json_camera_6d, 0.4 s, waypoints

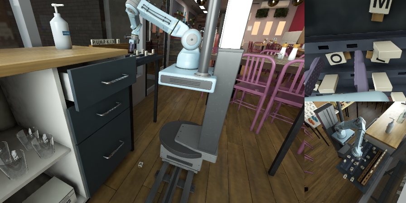R -174 -474 1300, -21 86 46, 20 -43 88, 58. Base. Camera 982, 3 -91 -42
{"arm": {"position": [-0.174, -0.474, 1.300], "rotation": [-0.959, -0.273, 0.082, 0.198, -0.429, 0.882], "gripper": 0.058}, "base": [0.000, 0.000, 0.000]}

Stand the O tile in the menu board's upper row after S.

{"arm": {"position": [-0.159, -0.453, 1.292], "rotation": [-0.982, -0.120, 0.143, 0.181, -0.414, 0.892], "gripper": 0.058}, "base": [0.000, -0.001, 0.000]}
